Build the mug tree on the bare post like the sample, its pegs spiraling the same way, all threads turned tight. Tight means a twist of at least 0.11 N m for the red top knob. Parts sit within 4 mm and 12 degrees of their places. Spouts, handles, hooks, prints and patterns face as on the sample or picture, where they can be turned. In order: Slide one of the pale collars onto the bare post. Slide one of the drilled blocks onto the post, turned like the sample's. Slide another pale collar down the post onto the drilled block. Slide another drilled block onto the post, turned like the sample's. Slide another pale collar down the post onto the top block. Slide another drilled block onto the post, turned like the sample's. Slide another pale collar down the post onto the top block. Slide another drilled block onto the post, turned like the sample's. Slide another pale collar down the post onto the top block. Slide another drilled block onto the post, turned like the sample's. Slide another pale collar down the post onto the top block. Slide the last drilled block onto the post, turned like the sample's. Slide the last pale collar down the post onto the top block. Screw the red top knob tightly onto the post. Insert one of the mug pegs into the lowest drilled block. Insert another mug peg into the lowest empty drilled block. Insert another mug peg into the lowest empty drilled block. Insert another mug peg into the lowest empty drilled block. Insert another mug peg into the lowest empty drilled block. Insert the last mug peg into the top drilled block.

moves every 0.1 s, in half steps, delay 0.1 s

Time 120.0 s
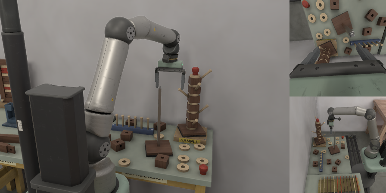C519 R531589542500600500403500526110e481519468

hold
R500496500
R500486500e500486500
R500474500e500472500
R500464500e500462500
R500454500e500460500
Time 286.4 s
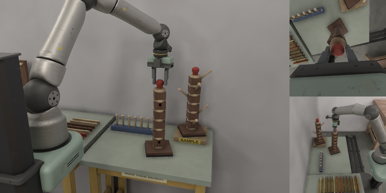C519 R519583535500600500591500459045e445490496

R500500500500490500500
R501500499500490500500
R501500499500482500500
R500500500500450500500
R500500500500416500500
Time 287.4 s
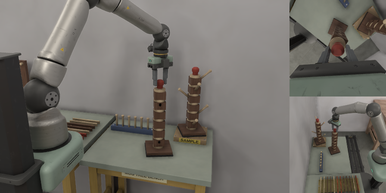C519 R519583535500600500576500565045e449488490

R500500500499398501500
R500500500499398501500
R500500500500396500500e519498477
R500500500500396500500
R500500500500398500500
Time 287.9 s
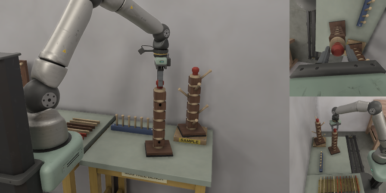C519 R519583535500600500487500599045e454488485

R499500501500398500500
R500500500500402500500
R501500499500426500500
R500500500500452500500
R500500500500464500500
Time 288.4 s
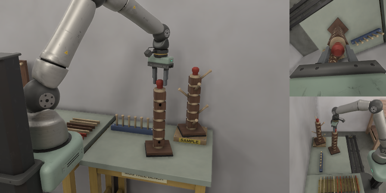C519 R519583535500600500418500557045e457488481

R500500500500466500500
R500500500500466500500
R500500500500466500500
R500500500500466500500
R500500500500468500500
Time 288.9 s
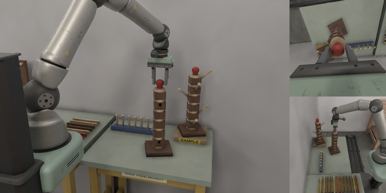C519 R519583535500600500403500526045e458488479

R500500500500468500500
R500500500500466500500
R500500500500466500500
R500500500500462500500
R500500500500436500500
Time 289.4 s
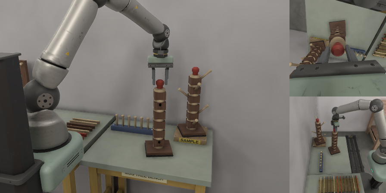C519 R519583535500600500400500493045e459488478

R500500500500410500500
R500500500500400500500
R500500500499396501500
R500500500500396500500
R500500500500402500500
